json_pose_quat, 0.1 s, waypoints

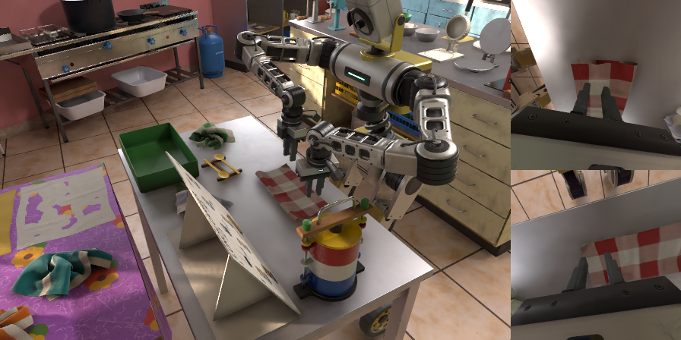R 309 -68 71, 5 0 -100, 1 100 0, 31. L 354 139 66, -3 -14 -99, 98 -22 0, 22. Base. Camera 904 879 757, -36 -75 -56, -89 46 -4
{"right": {"position": [0.309, -0.068, 0.071], "rotation": [0.024, 0.007, 1.000, 0.000], "gripper": 0.031}, "left": {"position": [0.354, 0.139, 0.066], "rotation": [0.044, 0.779, 0.623, -0.056], "gripper": 0.022}, "base": [0.000, 0.000, 0.000]}

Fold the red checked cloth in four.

{"right": {"position": [0.309, -0.055, 0.072], "rotation": [0.000, 0.003, 1.000, 0.001]}, "left": {"position": [0.360, 0.142, 0.071], "rotation": [0.042, 0.804, 0.591, -0.061], "gripper": 0.024}, "base": [-0.001, 0.000, 0.000]}
